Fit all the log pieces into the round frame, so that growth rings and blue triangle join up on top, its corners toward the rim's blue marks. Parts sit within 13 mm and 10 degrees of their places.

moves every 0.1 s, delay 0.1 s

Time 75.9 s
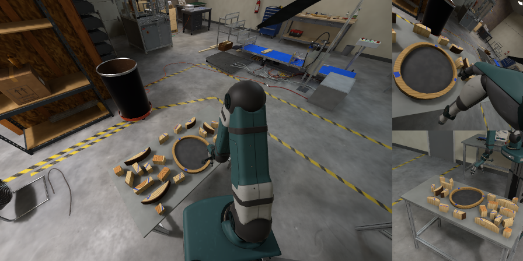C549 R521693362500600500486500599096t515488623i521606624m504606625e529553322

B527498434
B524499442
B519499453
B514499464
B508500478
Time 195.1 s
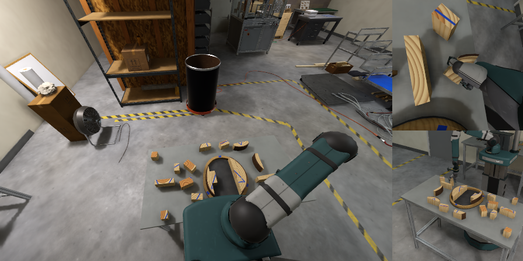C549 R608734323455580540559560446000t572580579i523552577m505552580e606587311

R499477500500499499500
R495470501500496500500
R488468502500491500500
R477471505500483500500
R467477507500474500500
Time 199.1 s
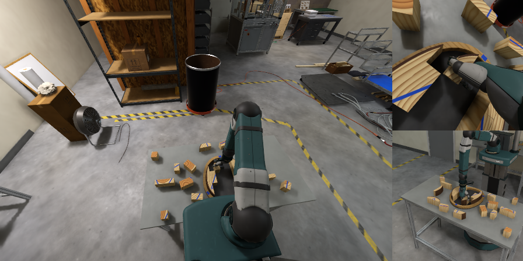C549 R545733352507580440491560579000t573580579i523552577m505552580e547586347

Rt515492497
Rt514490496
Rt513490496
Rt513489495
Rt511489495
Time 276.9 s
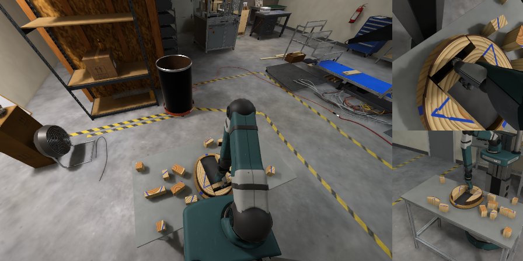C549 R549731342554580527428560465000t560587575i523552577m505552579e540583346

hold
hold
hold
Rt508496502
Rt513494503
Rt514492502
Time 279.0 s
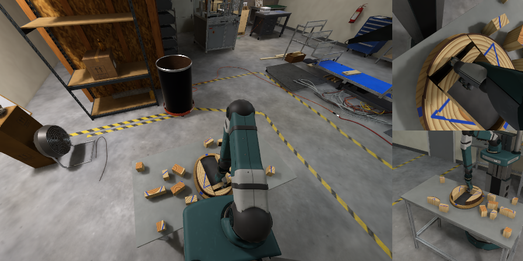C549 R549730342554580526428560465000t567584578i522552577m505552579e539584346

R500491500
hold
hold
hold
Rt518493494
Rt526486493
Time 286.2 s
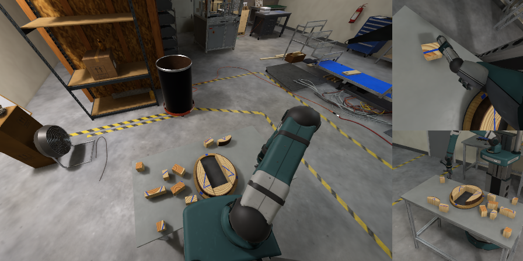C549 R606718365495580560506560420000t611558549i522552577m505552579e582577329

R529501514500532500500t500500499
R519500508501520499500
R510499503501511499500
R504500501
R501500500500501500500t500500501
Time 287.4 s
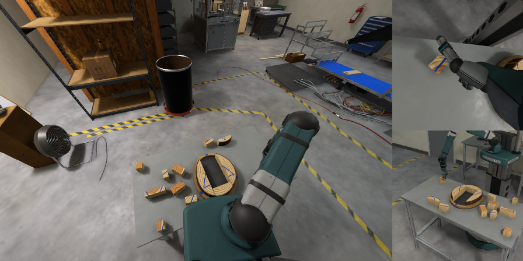C549 R621719371523580556470560426000t611557549i522552577m505552579e587584329

R524522503500503500500t500501499
R514527502t500502500
R504528500
R500522500t500500499
R499514500t501498498
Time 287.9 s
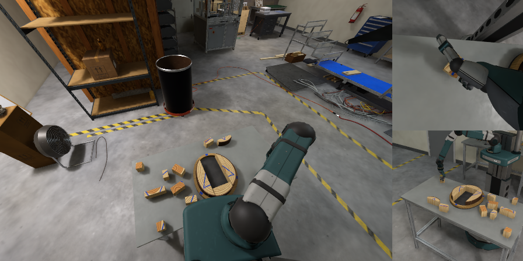C549 R631731372525580554466560427000t612557548i522552577m505552579e593597330

R500507500t501498499
Rt500499501
hold
Rt500501500
Rt501486510
Rt499488514
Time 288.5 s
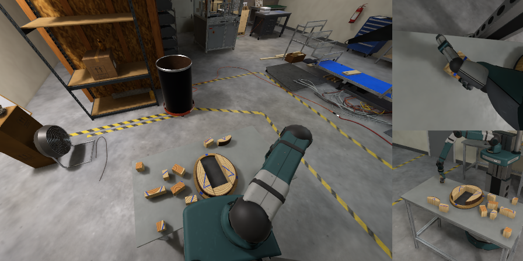C549 R631735372525580555467560427000t612556547i522552577m505552579e593601331

Rt491505519
Rt487512518
Rt483516514
Rt481515512
Rt479514510
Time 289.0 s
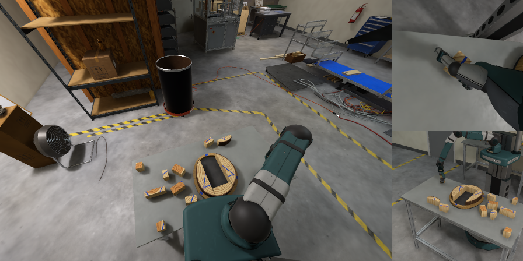C549 R631735372525580555467560427000t600558572i522552577m505552579e593601331

Rt479513505
Rt479513501
Rt480513497
Rt480512495
Rt480511494
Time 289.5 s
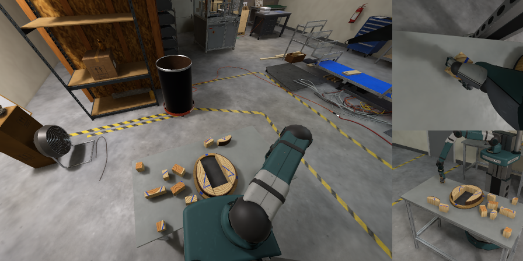C549 R631735372525580555467560427000t575575580i522552577m505552579e593601331

Rt480511494
Rt487508497
Rt491505499
R500499500
R500494500
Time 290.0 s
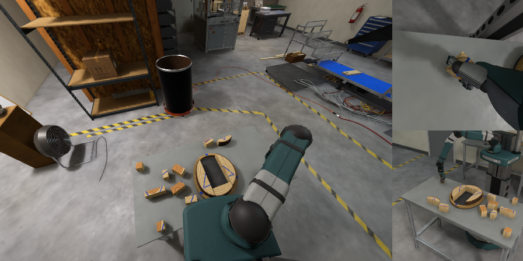C549 R631735372525580555467560427000t574578577i523552577m505552579e593601331

R500486500
R500471500
R498459500500499500500
R489460498500491500500
R478469495500481500500
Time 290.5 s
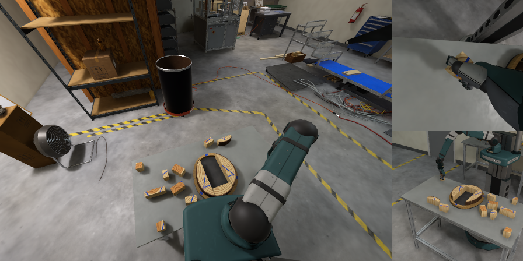C549 R630724372525580555467560427000t575577578i523552577m505552579e591591329

R464483490499468500500
R453495484499457500500
R449499480500452500500
R450499477500451500500
R454499475499452500500
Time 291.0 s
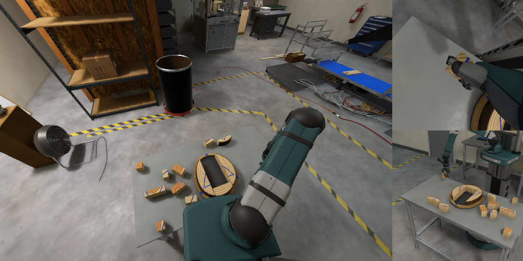C549 R609715365487580559517560422000t575577578i523553577m505552579e584576327

R457500474499452501500
R461500473499451500500
R465499473500451500500
R469499473500452500500
R472499474500452500500
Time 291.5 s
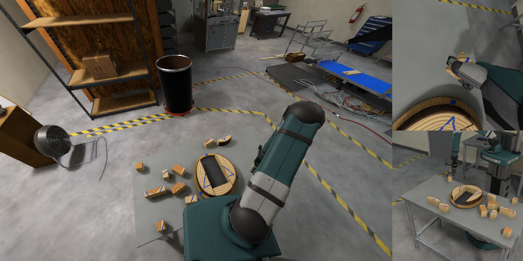C549 R584715350446580526572560466000t575577578i523553577m505552579e579570326

R476499477500452500500
R480499480499451500500
R485500487499452500500
R489500495500452500500
R491499503500452500500
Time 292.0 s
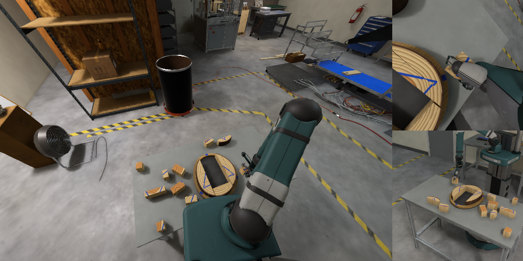C549 R572715336447580473571560536000t575577578i523552577m505552579e576568327

R493499509500451500500
R492499512500451500500
R490499513500452500500
R488499514500452500500
R485500513500452500500
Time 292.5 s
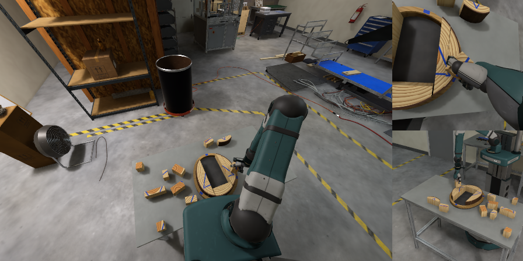C549 R569714339489580441514560579000t575577578i523552577m505552579e567568332

R481500511500452500500
R477499510500452500500
R474499510500452500500
R472499509500452500500
R469500508500452500500
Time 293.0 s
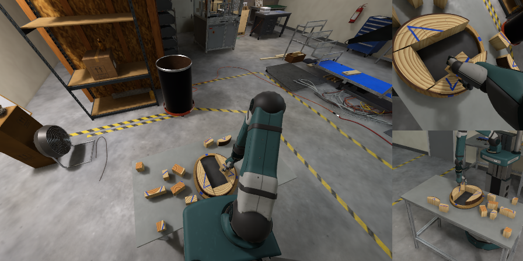C549 R560714346540580455446560559000t575577578i523553577m505552579e553568336

R466500506500452500500
R463499504500452500500
R464499502500454500500
R471501500500465500500
R481503499500477500500
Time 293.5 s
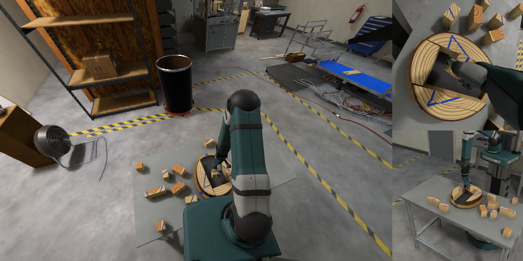C549 R542714351560580504420560494000t575577578i523552577m505552579e535568337

R490503500500488500500
R496501500500495500500
R499500500500498500500
hold
hold
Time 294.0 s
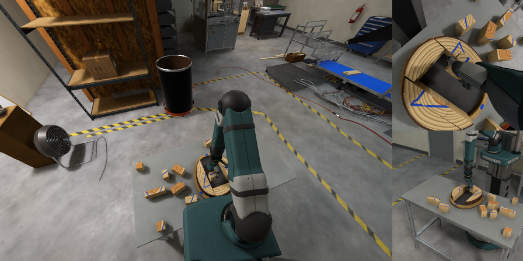C549 R536715351557580519424560476000t575577578i523552577m505552579e529568337

R500503500499499500500
R500507500
R500514501500499500500
R500521501
R499525500500499500500
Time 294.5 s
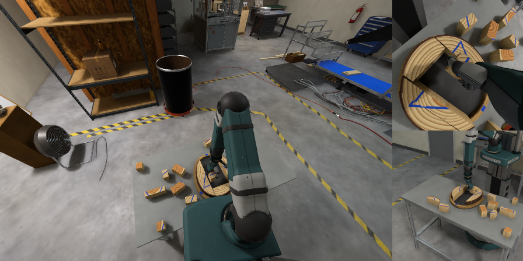C549 R536718351557580519424560474000t575577578i523552577m505552579e529572339

R498526498
R497523499
R497519499
R499512500
R500507499
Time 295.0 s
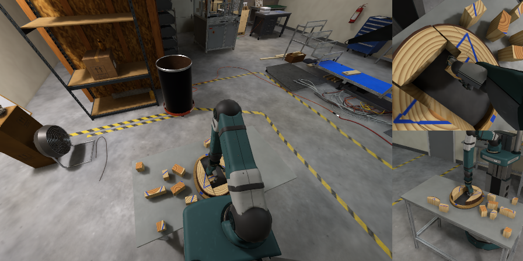C549 R535731351557580519425560474000t575577578i523553577m505552579e527584345

hold
hold
hold
Rt515492497
Rt515492496
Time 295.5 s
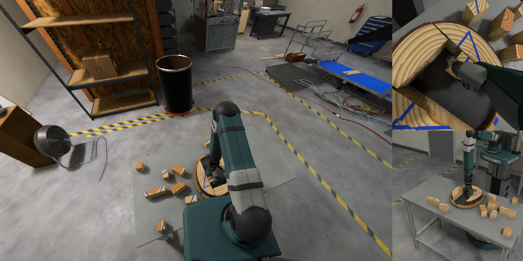C549 R535733351557580519425560474000t575577578i523552577m505552579e527586346

R500500500t515492496
Rt512492495
Rt509493495
Rt507495495
Rt506495495
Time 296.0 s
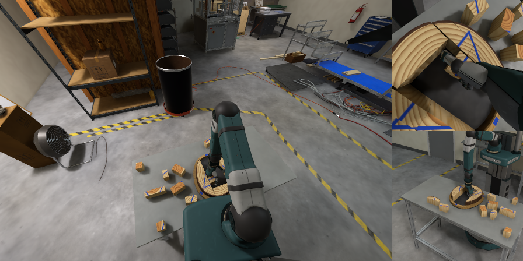C549 R535733351557580519425560474000t595566572i522552577m505552579e527586346

Rt505495496
Rt504496496
Rt503496496
Rt503496496
hold
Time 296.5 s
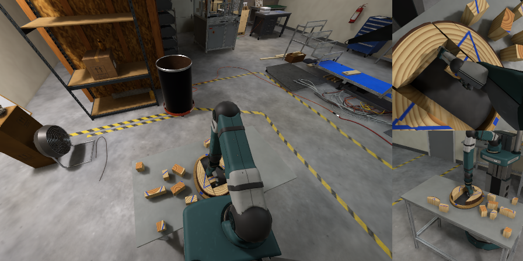C549 R535733351557580519425560474000t602559565i522552577m505552579e527586346

Rt501501495
R500502502500502500500t500503496
R500503502500504500500
R502502498500503500500
R503501492
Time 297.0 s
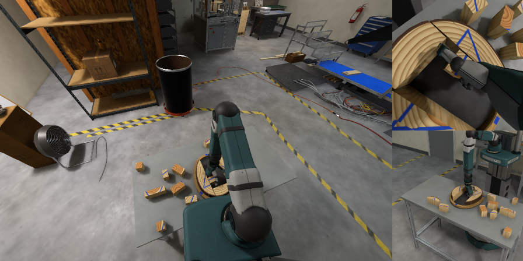C549 R535734351557580518424560476000t604559559i522552577m505552579e527586346

R505500485t500499500
R506500481
R506500480
R505500481
R503500487
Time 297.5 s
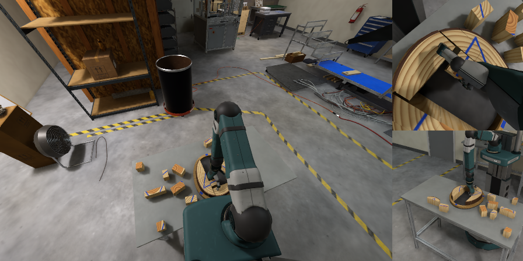C549 R538734344558580517424560477000t603559559i522552577m505552579e528586347

R502499493
R500498498
R499496501500500500500
R499490503
R499482503
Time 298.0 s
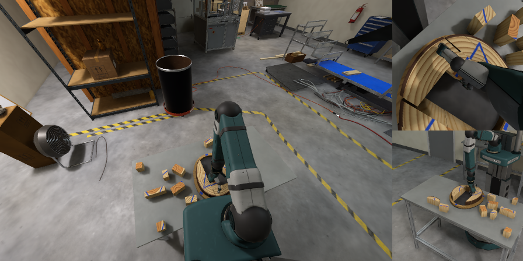C549 R538733340558580517423560477000t603559559i522552577m505552579e529586346

R499468502
R500458500
R498466499500499500500
R495480499500498500500
R488491499500495500500
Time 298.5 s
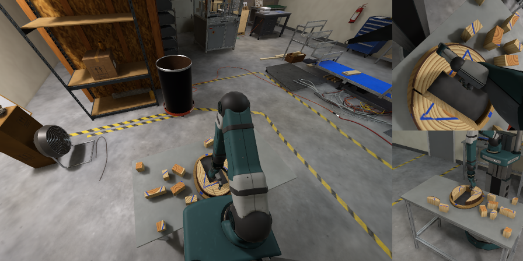C549 R538717341557580518424560477000t603559559i522552577m505552579e529570339

R482497498500493500500
R486500499500495500500
R493500499500497500500
R498500500
hold
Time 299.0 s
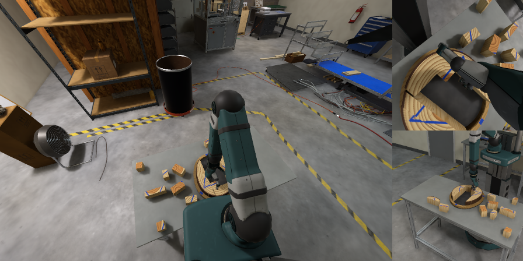C549 R532715340556580523426560470000t603559559i522552577m505552579e524567336

hold
hold
B503500505
B512500518
B521501531
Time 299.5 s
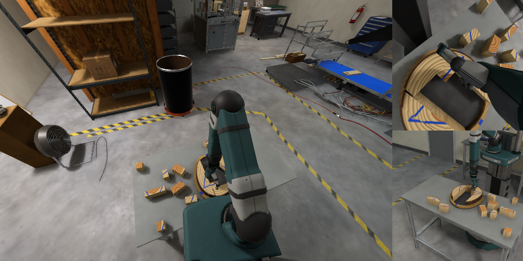C549 R531715341556580523426560470000t603559559i522552577m505552579e523567336

B525501532
B520500520
hold
R502499498500500500500
R501499498
